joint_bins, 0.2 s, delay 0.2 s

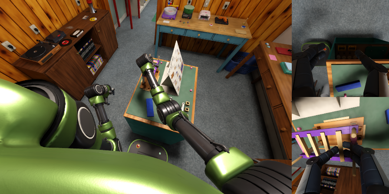R joints -39 45 58 -37 -64 -134, 693 177 191, 23 -1 -97, -97 3 -23, 8, tips 0 -12 144, 12 13 146, -12 14 146. L joints 38 -10 128 25 -84 141, 388 409 116, 3 6 -100, 100 -8 2, 75, tips 0 47 146, 12 -45 147, -12 -46 147. Torso joints 627. Base. Camera 97 22 835, 47 14 -87, 30 -96 0

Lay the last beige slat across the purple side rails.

132 143 103 142 125 123 0 128 128 128 128 128 128 128 128 128 128 128 128 128 128 128 153 128 128 128 128 128 128 128 128 128 128 128 128 128
